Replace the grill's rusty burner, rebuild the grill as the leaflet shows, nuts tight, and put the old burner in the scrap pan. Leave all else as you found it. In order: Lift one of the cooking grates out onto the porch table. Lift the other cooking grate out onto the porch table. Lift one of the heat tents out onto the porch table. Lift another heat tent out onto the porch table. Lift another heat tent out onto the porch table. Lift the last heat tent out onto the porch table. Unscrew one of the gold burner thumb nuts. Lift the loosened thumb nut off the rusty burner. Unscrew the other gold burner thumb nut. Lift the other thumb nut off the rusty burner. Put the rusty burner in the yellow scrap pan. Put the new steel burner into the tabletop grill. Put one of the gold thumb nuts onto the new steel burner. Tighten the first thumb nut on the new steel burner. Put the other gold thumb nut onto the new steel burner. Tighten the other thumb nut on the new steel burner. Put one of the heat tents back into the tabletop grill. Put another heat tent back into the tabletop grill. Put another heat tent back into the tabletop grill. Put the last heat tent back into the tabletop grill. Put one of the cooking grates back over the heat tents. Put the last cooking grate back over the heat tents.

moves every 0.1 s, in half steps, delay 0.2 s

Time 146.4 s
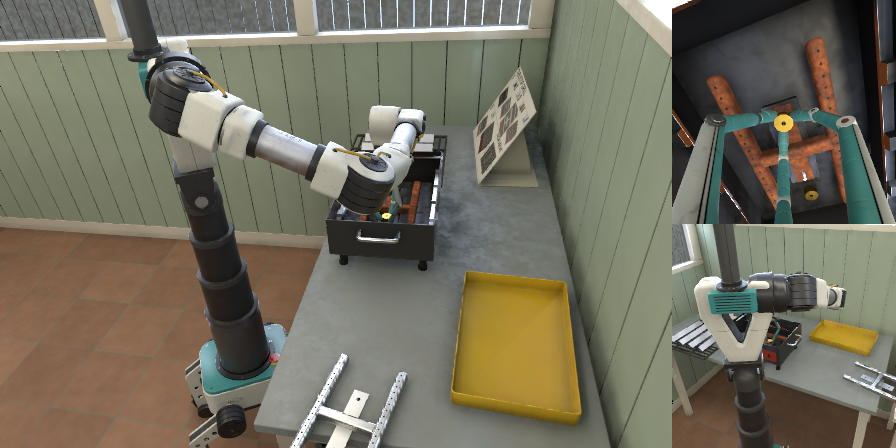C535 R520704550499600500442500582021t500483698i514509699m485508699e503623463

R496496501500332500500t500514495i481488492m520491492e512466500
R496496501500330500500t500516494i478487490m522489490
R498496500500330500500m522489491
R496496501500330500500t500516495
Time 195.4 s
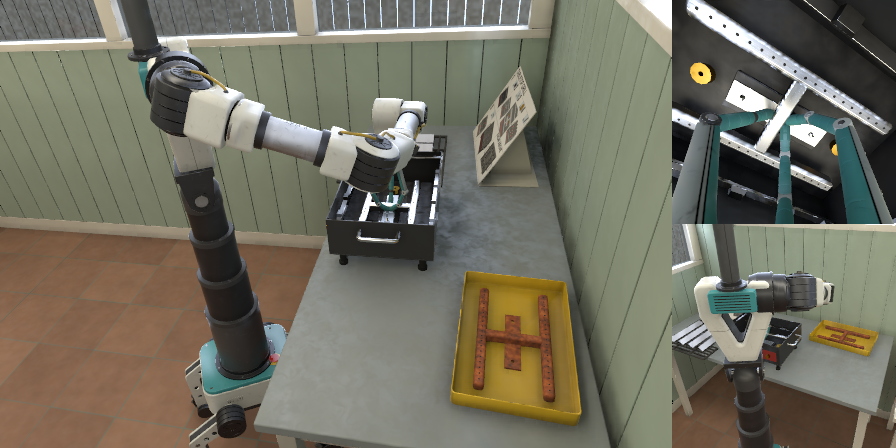C535 R523705563500600499480499402013t500477698i505506696m494506696e506620477

hold
R496496503
hold
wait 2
R496498503t500532487i494484494m506485495
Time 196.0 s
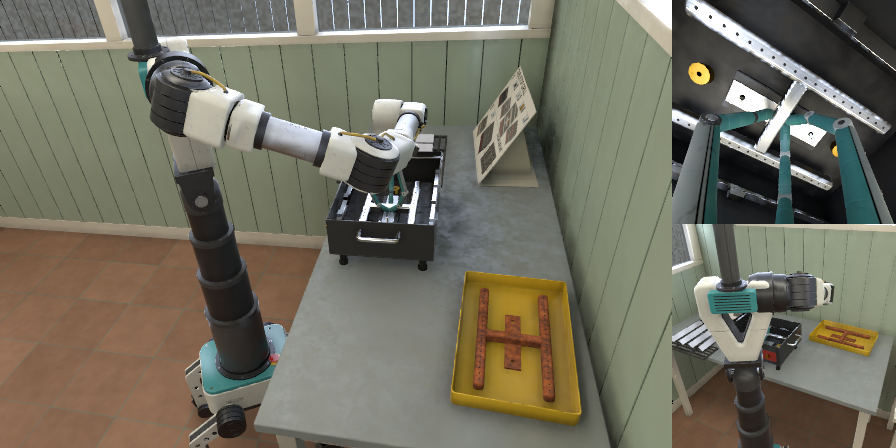C535 R523705563500600499480499402013t500477698i505506696m494506696e506620477

R496498503500500502500t500515495i497493498m502493498
Rt500499500i500499500m499500500
Rt500498500i501499500
Rt500498500i502500500m498500500
Rt500498500i503500500m497500500
Rt500497500i504501500m496501500
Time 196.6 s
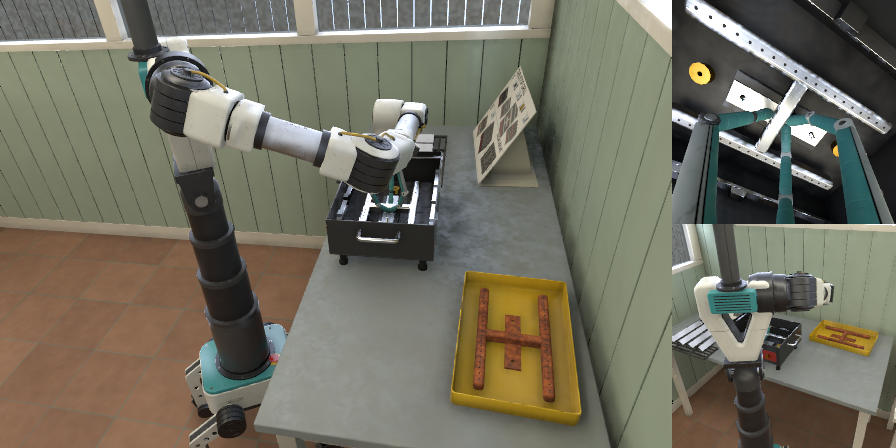C535 R523705563499600499480499402017t500475698i506508696m494507696e506620477

Rt500491501i518507502m482507502
Rt500493501i522509503m478509503
R498498500t500497501i515506503m486506503
Rt500502500i504502501m497502501
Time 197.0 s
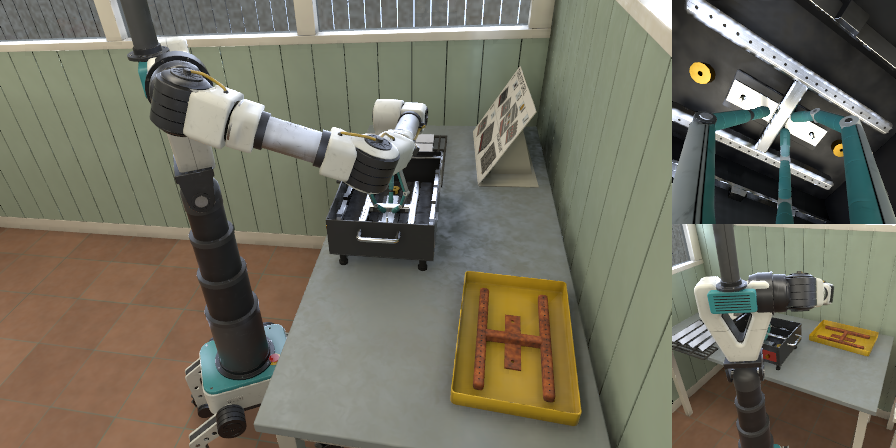C535 R523705563499600499480499402038t500468699i518512697m481512697e506620477

Rt500502500
Ri499499500
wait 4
R498490500
R498478500t500500501m500500501
R498456500500496498500
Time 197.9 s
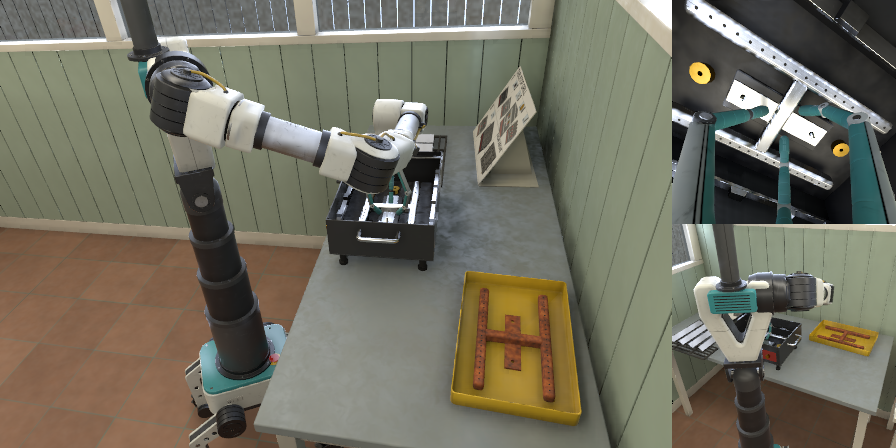C535 R523705563499600499480499402050t500468699i527515699m473516699e506620477

R498438498500488500500t500501500m500499500
R493434485500458500500t500506500i496498501m505497500
R490442467500420500500
R485462450500386500500t500505500i496498500m504497500
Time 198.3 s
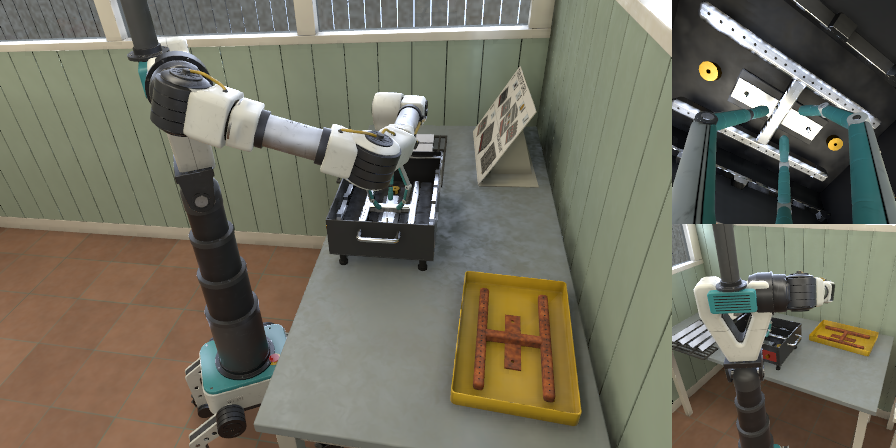C535 R523699563499600499483499401049t500469700i527515699m473516700e507618476

R483478440500364500500t500506498i493496498m506496498
R483490436500354502500t500501500i498499500m501499500
R482494434500350502500t500499500
R482496432500348502500
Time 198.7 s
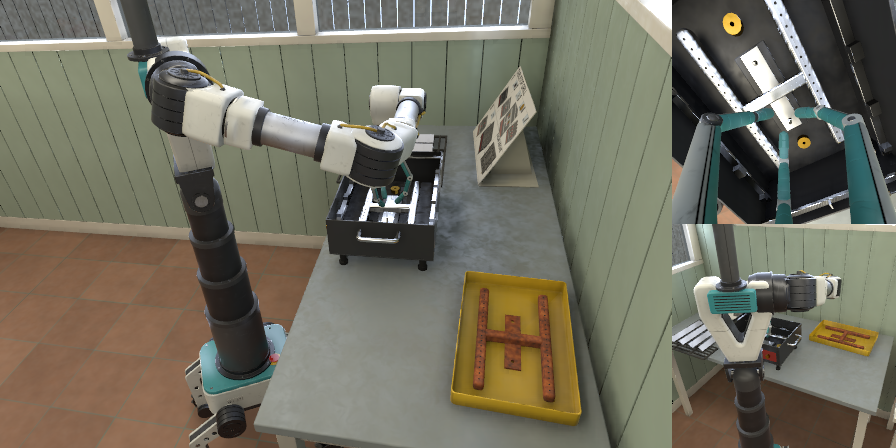C535 R521693555500600499540499408032t500478699i520511699m480511699e508612469

R482498432500348502500
R482502432500350500500
R482506432500354500500
R484518442500382500500
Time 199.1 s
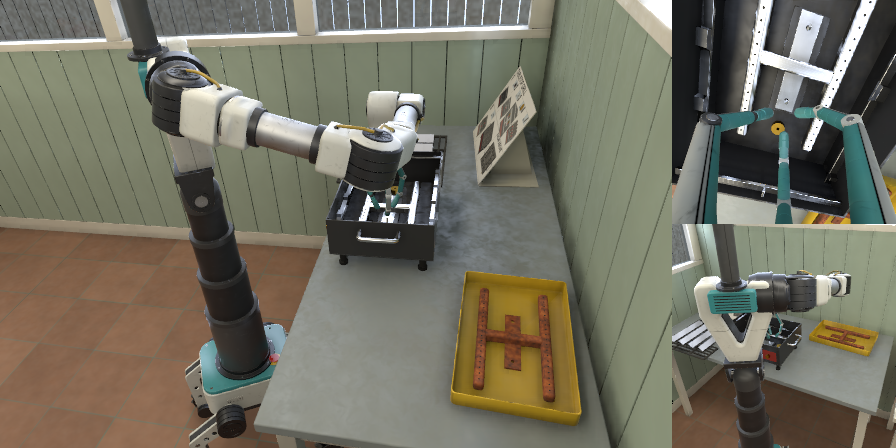C535 R519693545500600500594500465036t500475699i521512700m479512700e507608459

R486530458500418500500
R490530475498456500500
R494522489498480500500
hold
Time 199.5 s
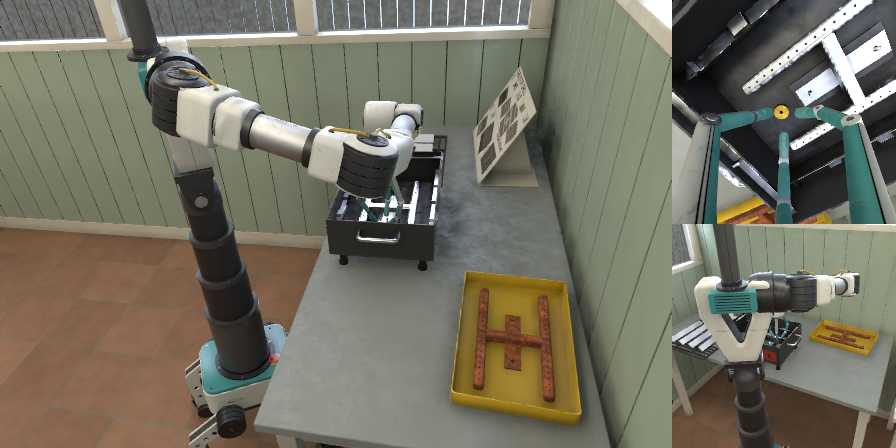C535 R517696536501600500597499524036t500475699i521512700m479512700e504606450

hold
hold
hold
R499514504
R501532504
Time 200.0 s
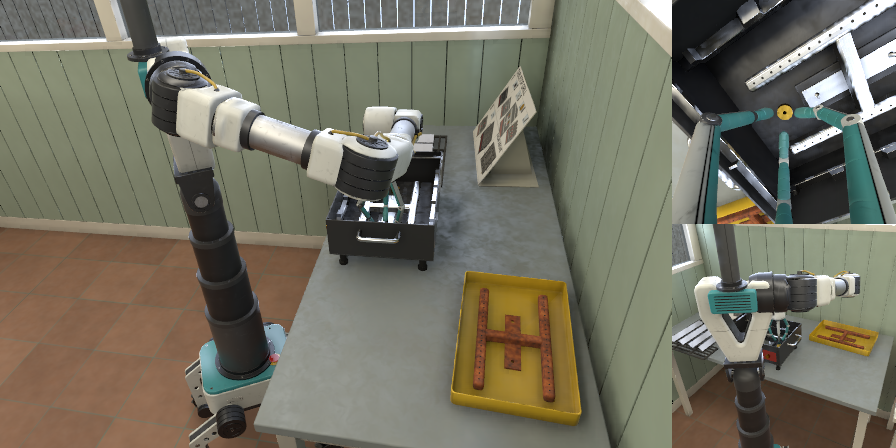C535 R517698535500600499595500530036t500475699i521512700m479512700e503607450

R499544504
R498546502
R498540500
R498534500
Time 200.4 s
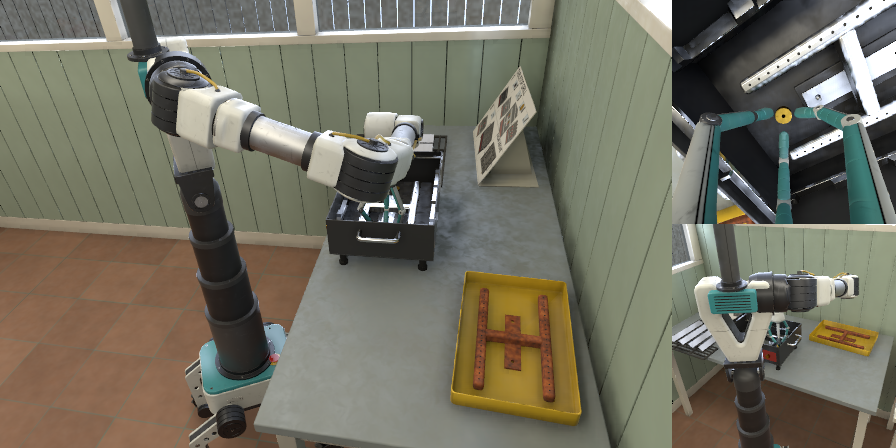C535 R517703535500600499595500530036t500475699i521512700m479512700e503609451

hold
hold
hold
Rt500502500i497498500m503499500
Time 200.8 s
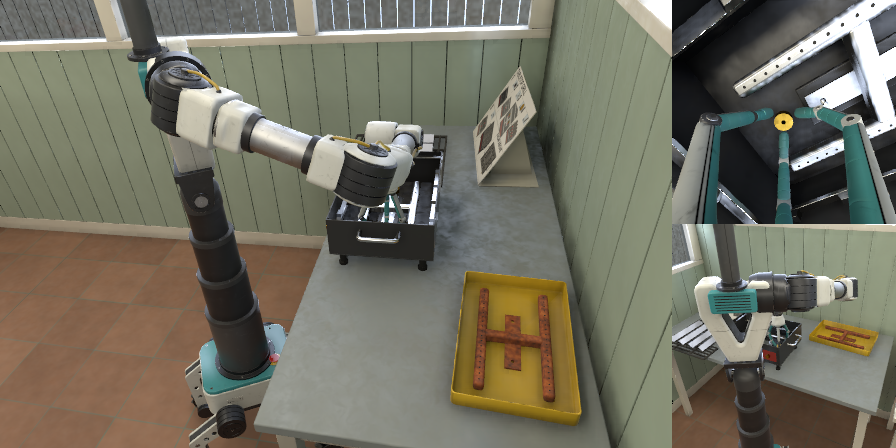C535 R517708535500600499596500530036t500475699i521512700m479512700e503612451

Rt500508500i492495500m508496500
Rt500501500i498499499m502499499
Rt500508498i489494497m510494497
Rt500517494i479488491m521488491
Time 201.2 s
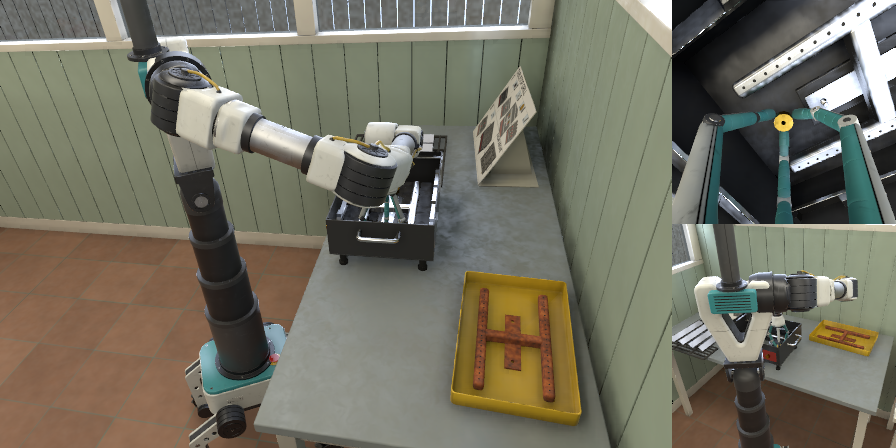C535 R517709535500600499596500530028t500479699i518510700m482510700e503612451

Rt500527490i467481485m532481485
Ri467481483m533482484
Ri467480483
hold
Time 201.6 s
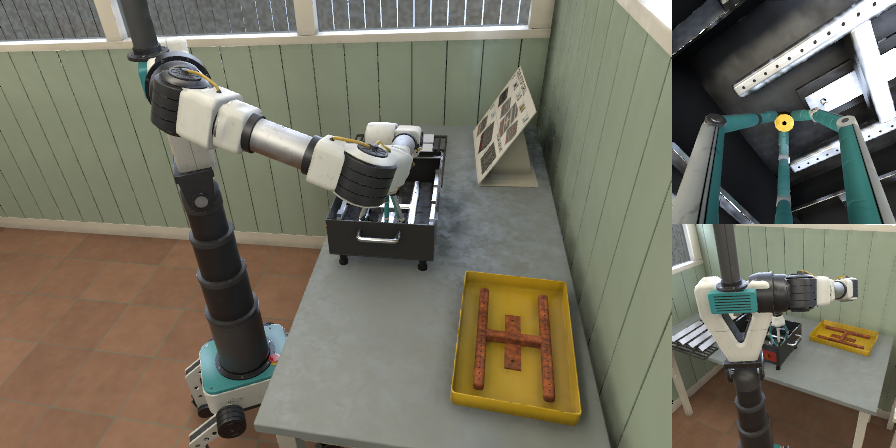C535 R517709535500600499596500530020t500483698i514509699m486507698e503612451

hold
R498486502m533484484
R498470502500498500500
R499448506500490500500
R500434510500476500500
R503438530500450500500
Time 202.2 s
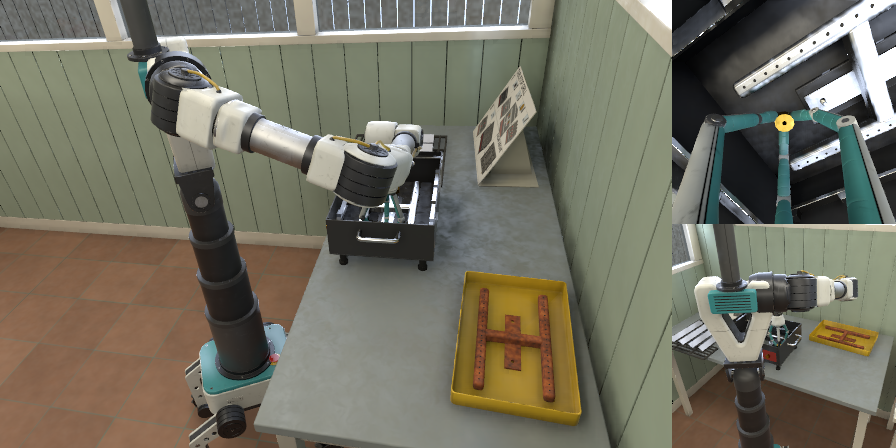C535 R517707535500600499595500530020t500484698i514509699m486508698e503611451

R506450548500424500500
R510472569500402500500
R514488579500396500500
R510506567500416500500
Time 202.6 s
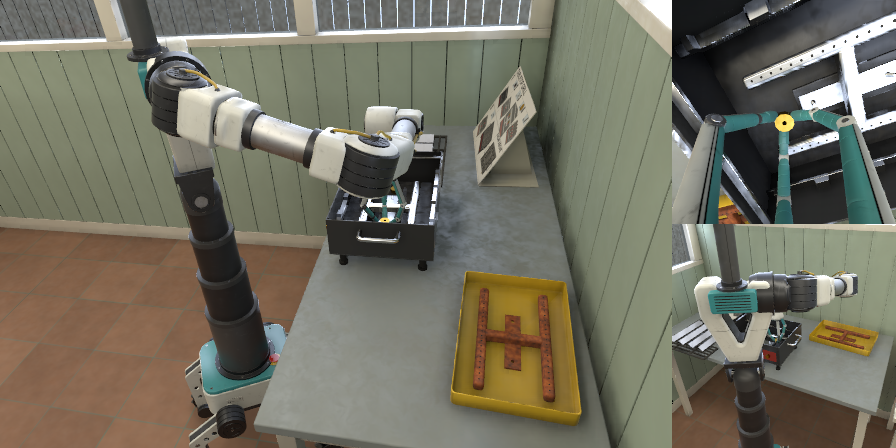C535 R518698538500600500587500549020t500484698i514509699m486508698e505607453

R506516548500444500500
R503516526500470500500t500523492i467479483m533485485
hold
hold
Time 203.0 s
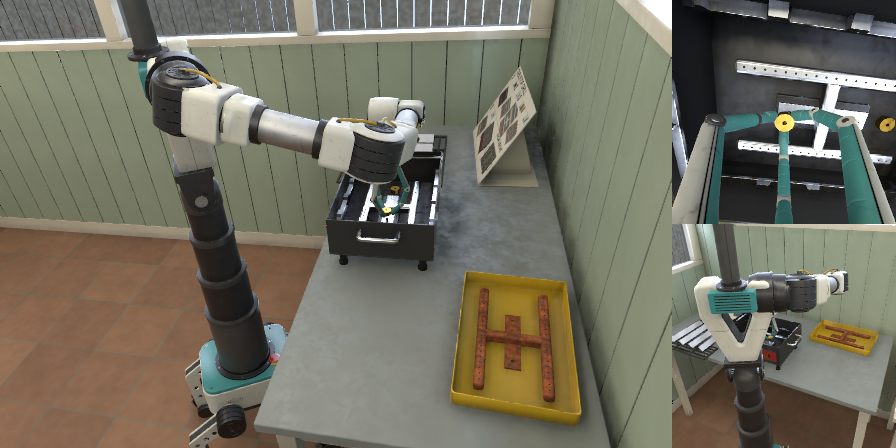C535 R520698549500600500555500583020t500484698i514509699m486508698e508607463

hold
Ri466481484
hold
hold
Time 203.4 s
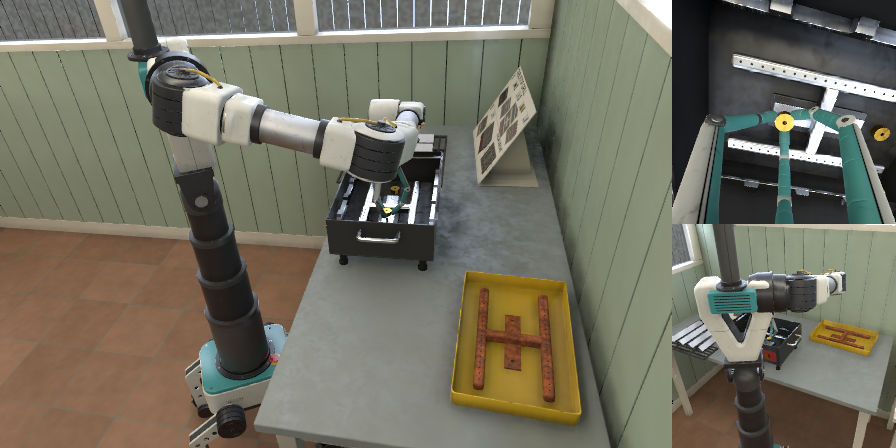C535 R520700550500600500550500586020t500483698i515508699m487508698e508607464

R498498500i466480483
R498500498
R498504498
R498508498
R496510501
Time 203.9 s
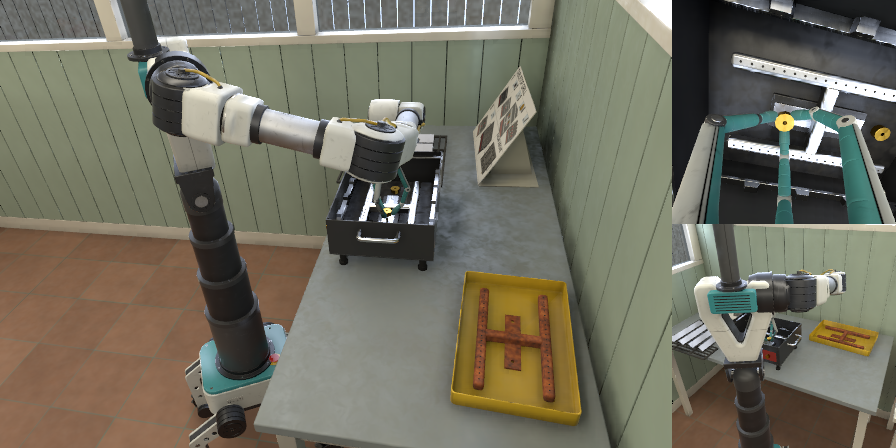C535 R520700550500600500550500586020t500484698i515509699m487509698e508607464

R496510503
R496510503
R498512502
R498512500
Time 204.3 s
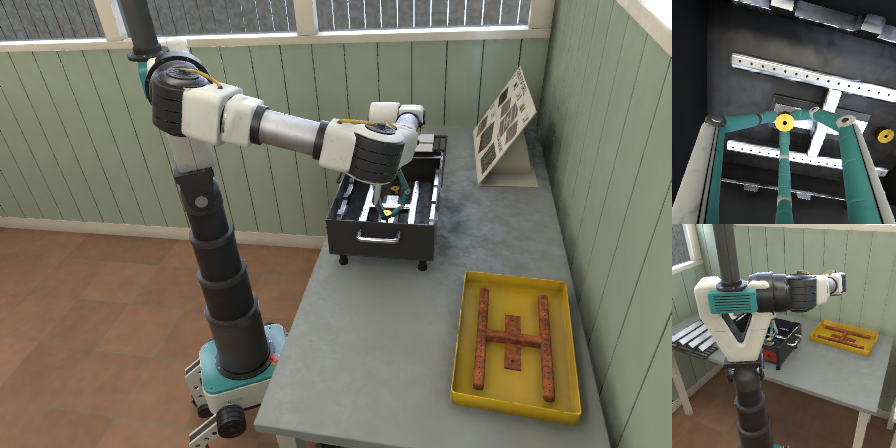C535 R520702550500600500550500586020t500484698i515509699m487509698e508608464

R498510500
R496506501t500522492i465481482m533485484
hold
hold
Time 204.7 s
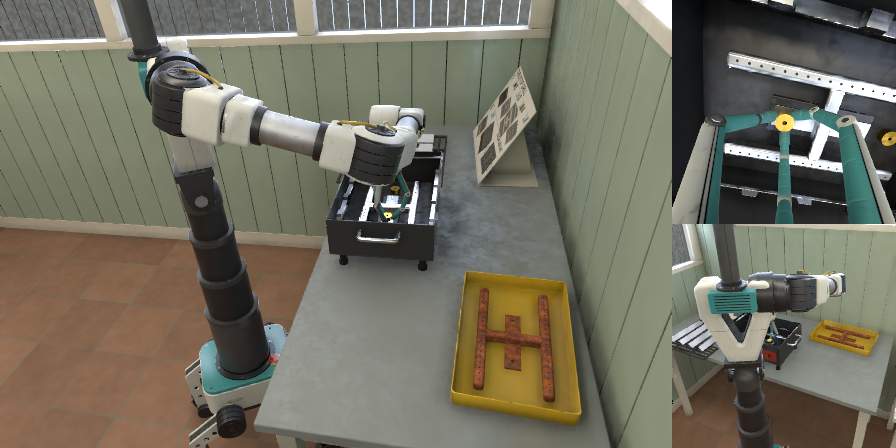C535 R520704550500600500550500586020t500484698i515509699m487509698e508609465

R498502500500550500500t500520494i468483485m531487487
R498502500500598500500t500518494i470484486m529488488
R496502501500640500500t500517495i471485487m527489489
R498502502498658500500t500516495i472486487m526489489
R498502502498664500500i472486488m525489490
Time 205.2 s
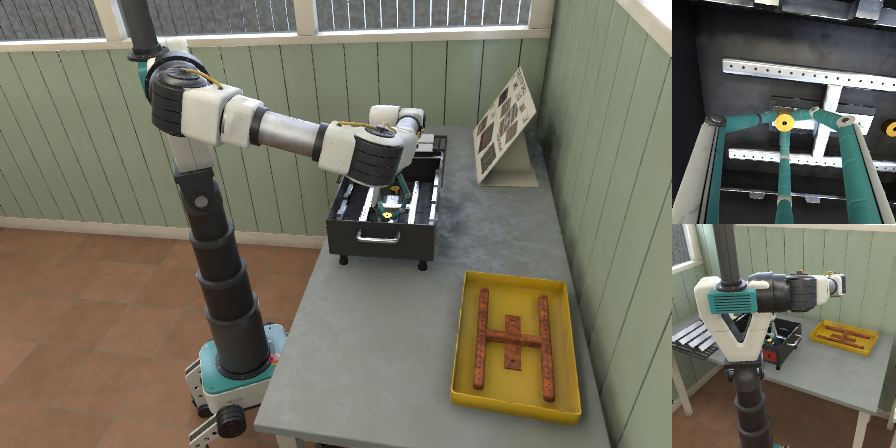C535 R520704550500600500565500576020t500483698i515509699m487509698e507610464

R498502502498668500500t500515495i473487488
R498502502498668498500m524490490
R498502502500668498500
R498502502500668498500
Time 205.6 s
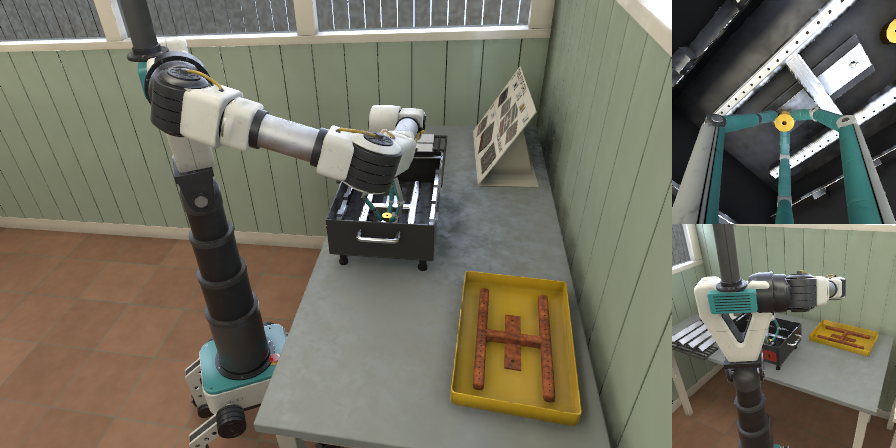C535 R520704550500600500600500502020t500483698i515508699m487509698e506613464

R498502502500668500500t501515496i474488489e491522494
R500502500500668500500
R500502500500668500500
R500502500498668500500
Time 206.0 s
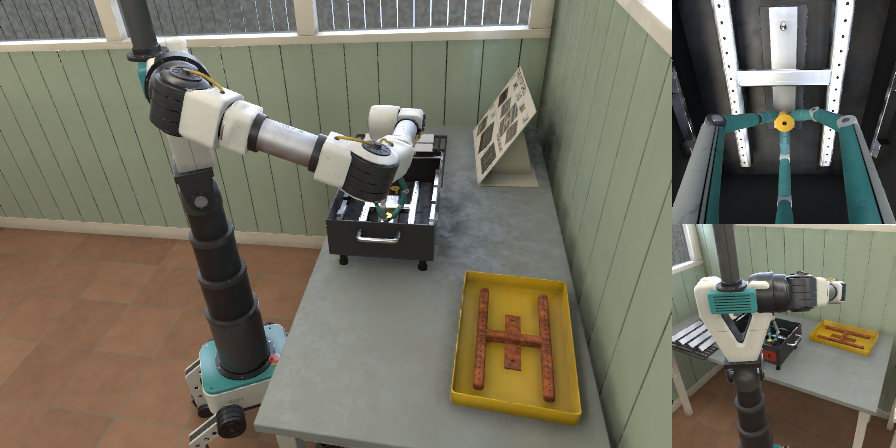C535 R520704550500600500565500424021t500483698i515509699m487509698e505617464

R500502500498668500500
R500502500498668500500t501514495
R500502500498668498500t501514495
R498502498498670498500
